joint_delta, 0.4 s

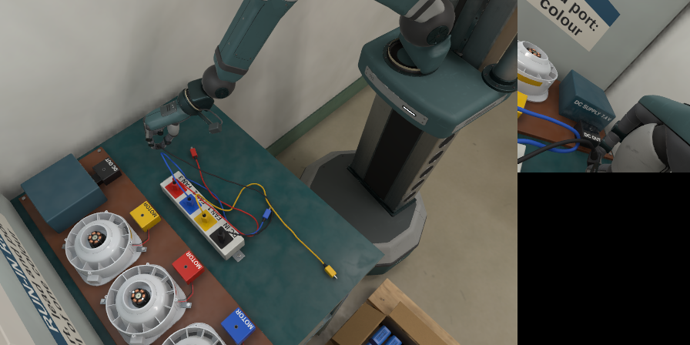R joints 20 45 104 -25 2, 681 -206 104, 31 -9 -95, 88 -34 32, 2, tips 14 34 124, 16 56 126, 7 45 62. Torso joints 652. Camera 793 427 914, -29 -44 -85, -83 56 -1

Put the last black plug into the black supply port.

R516597303620778498t507533484i507467481m500500500
